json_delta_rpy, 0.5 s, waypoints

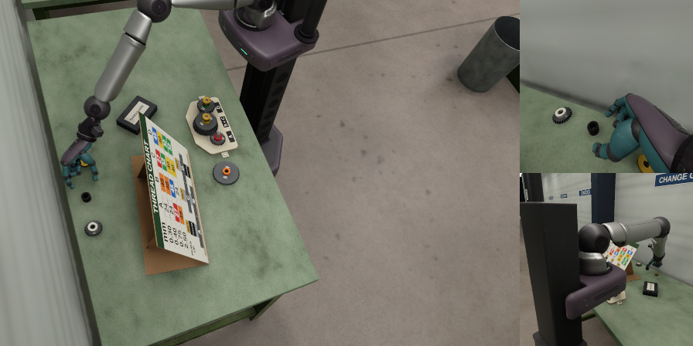R 804 154 53, 10 61 -79, 99 -16 0, 36, tips 15 12 125, 15 82 125, 7 44 75, -10 40 66, -21 39 60. Base. Camera 902 836 1335, -41 -28 -87, -78 59 18

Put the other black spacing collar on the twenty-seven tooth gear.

{"arm": {"position": {"x": 8.4, "y": 16.3, "z": -9.6}, "rotation": {"roll": -0.1, "pitch": 0.1, "yaw": 0.3}, "grip": 0.29, "thumb": {"thumb_x": 0.0, "thumb_y": 5.2, "thumb_z": 0.0}, "index": {"index_x": 0.0, "index_y": -6.3, "index_z": 0.0}, "middle": {"middle_x": 0.0, "middle_y": 0.0, "middle_z": 0.1}, "ring": {"ring_x": -0.8, "ring_y": 0.0, "ring_z": 0.0}, "little": {"little_x": 0.1, "little_y": 0.0, "little_z": 0.5}}}
